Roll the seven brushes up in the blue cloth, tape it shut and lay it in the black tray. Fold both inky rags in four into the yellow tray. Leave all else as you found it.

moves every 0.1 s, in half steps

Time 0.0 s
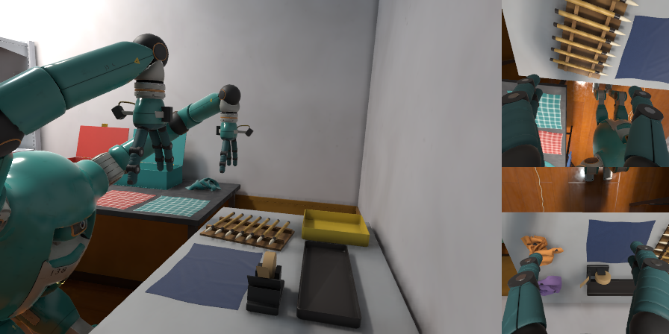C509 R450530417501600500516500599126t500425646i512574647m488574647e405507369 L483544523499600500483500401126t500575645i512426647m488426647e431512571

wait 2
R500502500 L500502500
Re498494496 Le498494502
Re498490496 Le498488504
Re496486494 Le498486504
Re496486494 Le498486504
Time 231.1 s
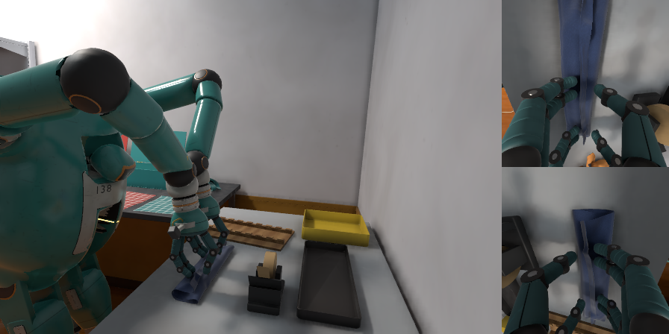C509 R474590429520598496405521521024t500479645i512520646m488520647e443489374 L477591456520598496595479479024t500521646i512480646m488480647e466478510

R514500497 L514502497
R516500497 L514498497
R514500497 L514498499
R514500499 L516498499
R514500499 L516500497
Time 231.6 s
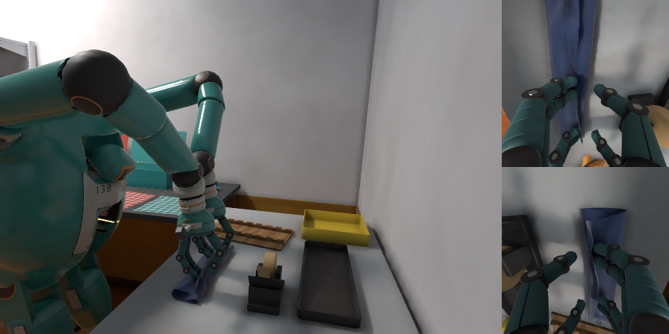C509 R478590428520598496405521521024t500479645i512520646m488520647e443490374 L481591456520598495595479479024t500521646i512480646m488480647e467479511

R512500497 L514500497
R512500497 L514502497
R514500497 L516502497
R514502499 L514502497
R514502499 L514502497
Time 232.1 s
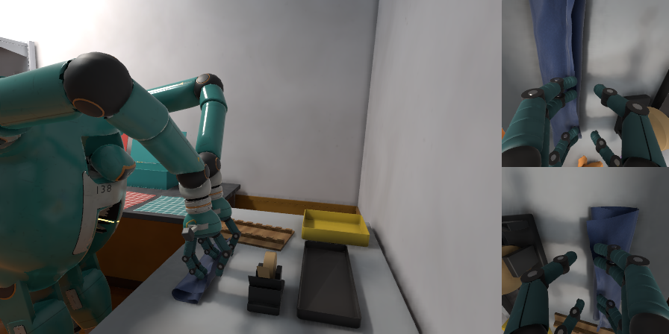C509 R482590428520598496405521521024t500479645i512520646m488520647e443491375 L485591455520598495596479479024t500521646i512480646m488480647e468481511

R512504497 L514502497
R512506497 L514504497
R512508497 L514508497
R512508497 L512510499
R512506497 L512508499
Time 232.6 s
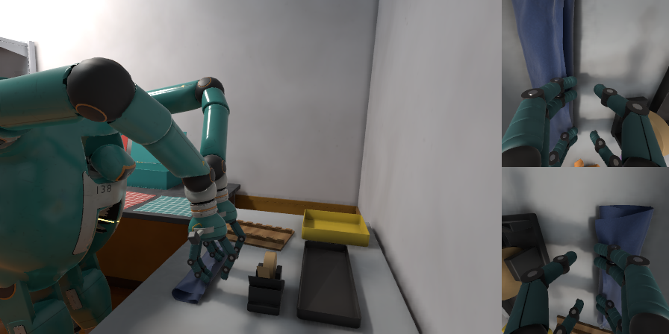C509 R485592427520598496405521521024t500479645i512520646m488520647e444492376 L489593455520598495595479479024t500521646i512480646m488480647e468484511

R512504497 L512504497
R512498497 L512498497
R510492498 L510492500
R506484500e500484502 L506484500
R502480500 L502478500
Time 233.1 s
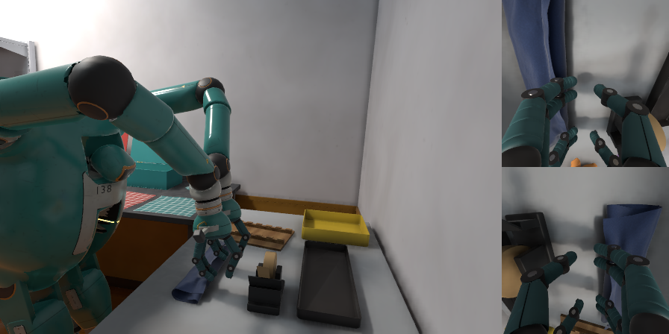C509 R488590427520598496405521521024t500479645i512520646m488520647e444492376 L491591454520598495595479479024t500521646i512480646m488480647e469484512

R500480500 L500482500
R500484500 L500484498
L500494500
hold
hold
hold
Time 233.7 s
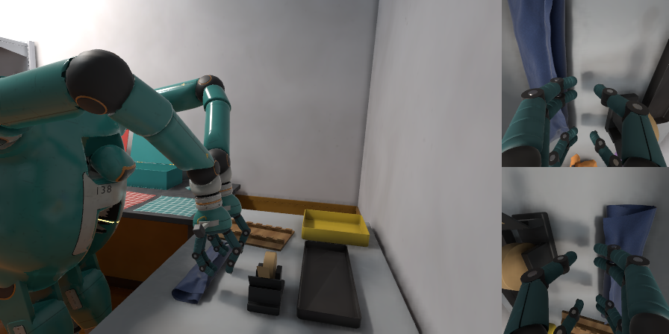C509 R488588427520598496405521521024t500479645i512520646m488520647e444490376 L491589454520598495595479479024t500521646i512480646m488480647e468482513

R498496502 L498496502
R496492504 L496492506e496486498
R492490508 L492488510e494480502
R489490513 L487488515e494482510
R485492519 L485490519
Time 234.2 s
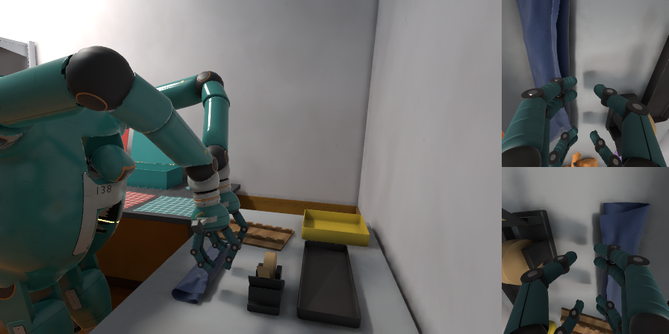C509 R486586429520598496405521522024t500479645i512520646m488520647e444488376 L490586456520598495595479479024t500521646i512480646m488480647e468479514

R483496521 L483496521
R481502521 L483502523
R481502523 L483502523
R483504521 L485504519
R487506517 L487506517
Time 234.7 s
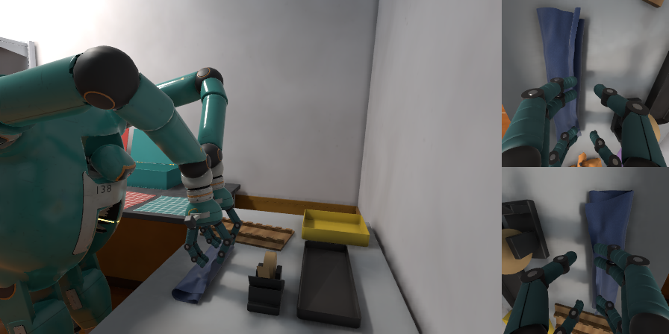C509 R481586434520598495405521521024t500479645i512520646m488520647e445488379 L485586462520598495595479479024t500521646i512480646m488480647e467476518

R490510510 L488510511
R492514506 L492514506
R494516504 L494518504
R496514504 L496516502
R498510502 L498512500
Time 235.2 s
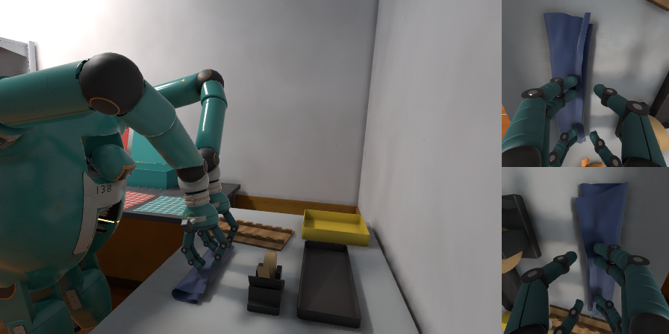C509 R479589436520598496405521521024t500479645i512520646m488520647e446490381 L483590464520598495595479479024t500521646i512480646m488480647e468477518

R500508500 L500508500
hold
hold
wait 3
R500502500 L500502500
hold
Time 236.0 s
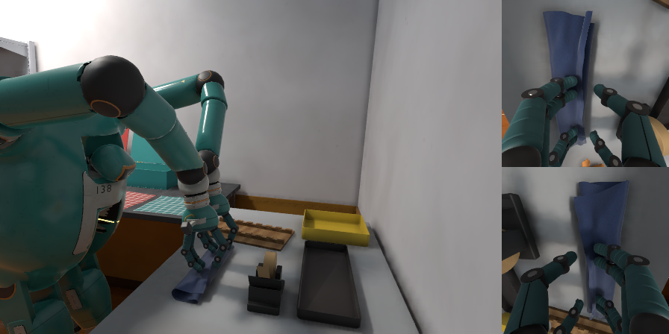C509 R479590436520598496405521521024t500479645i512520646m488520647e446491381 L483591464520598495596479479024t500521646i512480646m488480647e468478517

R500502500 L500502500
R500502500 L500502500
hold
hold
hold
R500502500
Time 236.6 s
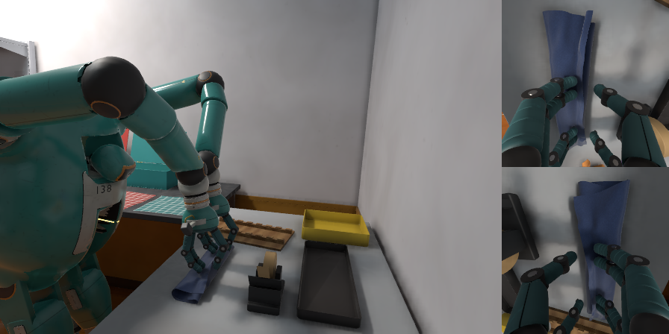C509 R479591436520598496405521521024t500479645i512520646m488520647e446491381 L483592464520598495596479479024t500521646i512480646m488480647e468479517

R502502500 L502502500
R504502500 L504502500
R506502500 L506502500
R506502498 L506502500
R506500498 L508500500
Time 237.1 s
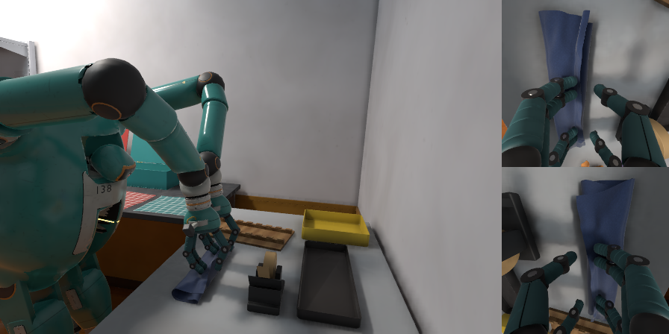C509 R480591436520598496405521521024t500479645i512520646m488520647e446492381 L484592464520598495596479479024t500521646i512480646m488480647e468479517

R508500498 L508500498
R508500500 L508500498
R506502500 L506500500
R504500500 L504500500
hold
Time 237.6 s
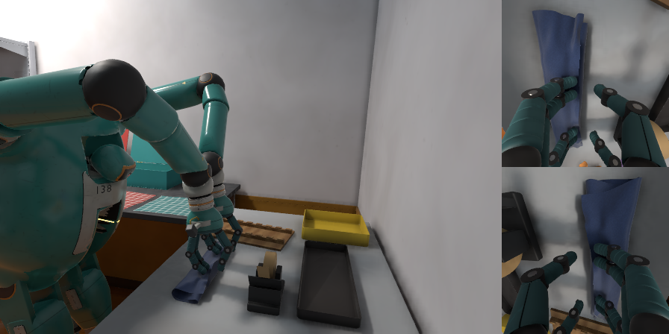C509 R482591436520598496405521521024t500479645i512520646m488520647e447492381 L486592464520598495596479479024t500521646i512480646m488480647e468480517

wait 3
R500502500
L500502500
R500502500
R500502500 L502502500
R500504500 L502502500
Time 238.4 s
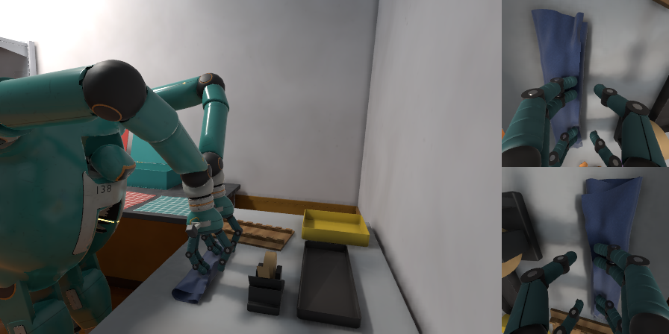C509 R482592436520598496405521521024t500479645i512520646m488520647e447492381 L486592464520598495595479479024t500521646i512480646m488480647e468480517

L500504500
hold
L500502500
Lm500499500
Ri500500501 L500502500
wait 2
Rm500501501 L502502500
Ri500501501
Li500500501m500498501
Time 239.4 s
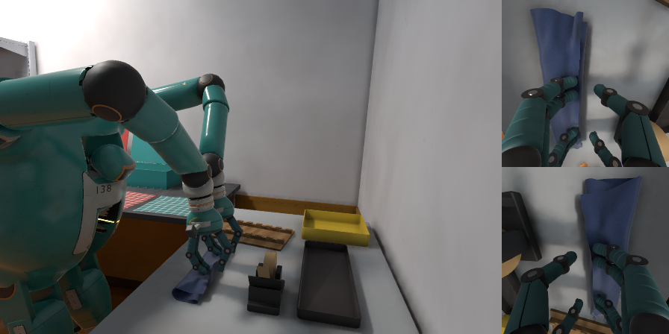C509 R482592436520598496405521521023t500479645i512519647m488519647e447492381 L486593463520598495596479479024t500521646i512480646m488481646e469481517

Ri500502501
L500502500
R500502500 L498502500
R498502500i500502500 L496502500m500498501
R494502500 L496502502i500499500
R492502500m500502500 L494500502m500498500
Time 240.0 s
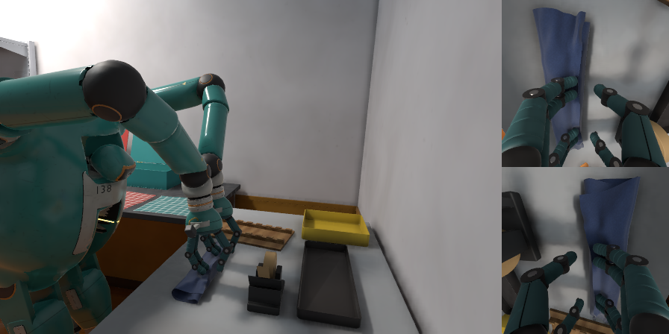C509 R481592436520598496405521521024t500479645i512520647m488519647e447492381 L485593464520598495596479479024t500521646i512480647m488480647e468481517

R492502500 L492500502
R492500502 L492502500
R492502502i500499500 L492502500
R492502502m500502501 L492502502
R492502500 L492502502
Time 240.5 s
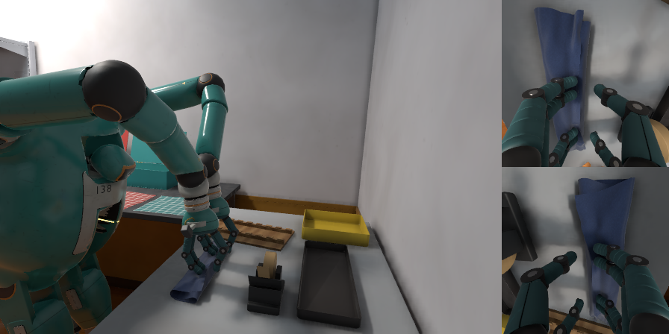C509 R479592437520598496405521521024t500479645i512520647m488520647e447492381 L483593464520598495596479479024t500521646i512480647m488480646e468480517

R492502500 L494502500m500498501
R492502500 L492502500
R492502502 L492502502
R492502502 L492502502
R494502502 L494502500
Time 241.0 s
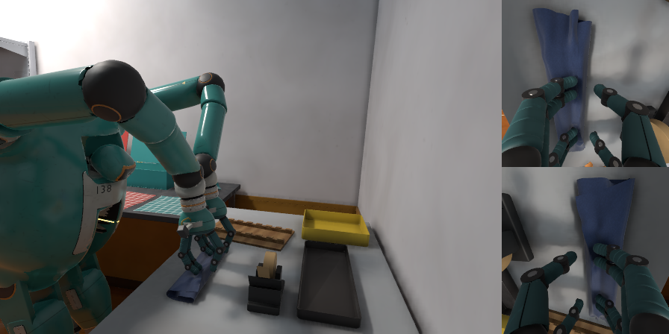C509 R477593437520598496405521521024t500479645i512520647m488520647e447492381 L481594465520598495596479479024t500521646i512480647m488480647e468480517

R496502500 L496502500
R496502500 L498502500
L498502500
Rm500501500
hold
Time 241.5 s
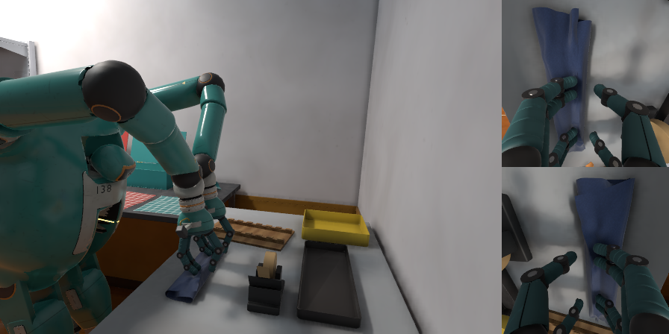C509 R476593437520598496405521521024t500479645i512519647m488520647e447492381 L481594465520598495596479479024t500521646i512480647m488480647e468480517

hold
R500496500t500499500i500502500m500502500
R500490500
R502482498i500501500
R502478494502502500500m500499500
R502472490504508502500m500499500
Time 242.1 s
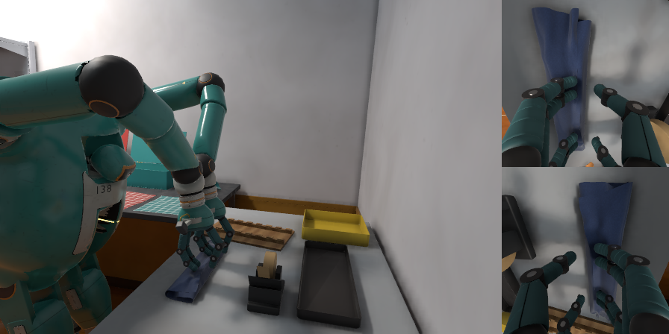C509 R477589436520598496405521522026t500478645i512521647m488522647e446490380 L481594465520598495596479479024t500521646i512480647m488480647e468480517

R503470484506512504500
R507468478510518508500
R509470472512524509500
R509470468514528509500
R509470468514530509500
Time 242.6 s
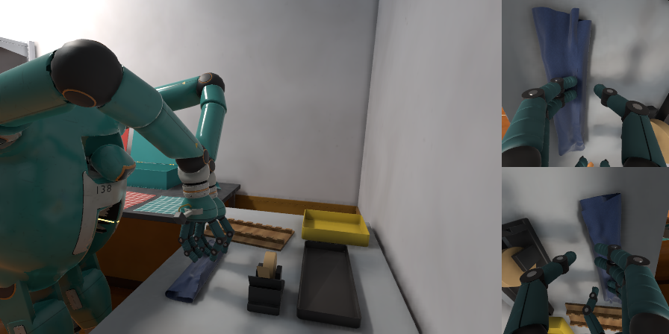C509 R478581430514599502410512541026t500478645i512521647m488521647e440487371 L481594465520598495596479479025t500521646i512480647m488479647e468480517

R511470468514530509500 Lm500499500
R511470470514528509500 Lm500500499
R511470468514528509500 Lm500501500
R511472468514528509500
R514474465516528509500e475496471
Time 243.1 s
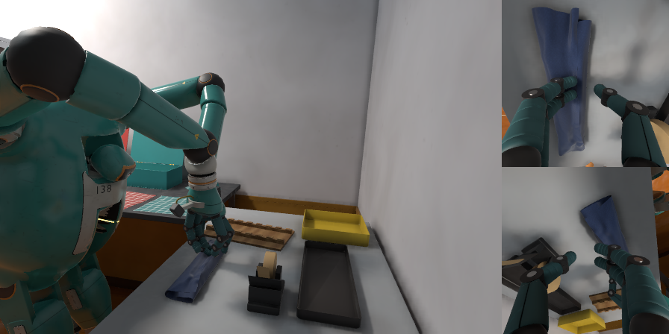C509 R481573422507599513424497564026t500478645i512521647m488521647e433486361 L481594465520598495596479479025t500521646i512480647m488480647e468480517

R518476465516528509500
R522478465514528509500
R524480463515528511500
R526482463515528511500
R526482463514528509500
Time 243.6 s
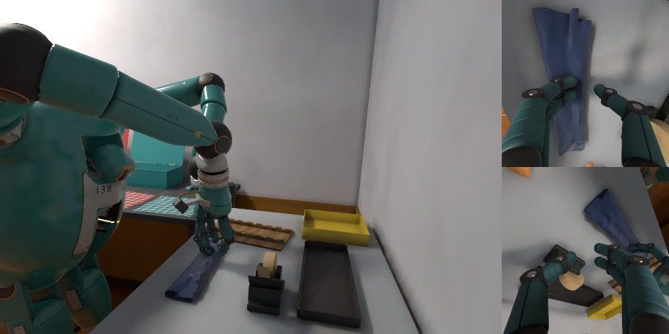C509 R486567412503596527444480580026t500478645i512521647m488521647e427487355 L481594465520598495595479479024t500521646i512480647m488480647e468480517

R526480463514528509500
R526480463514528509500
R526482463514530509500
R526482463514530509500
R526480463514528509500e496502494
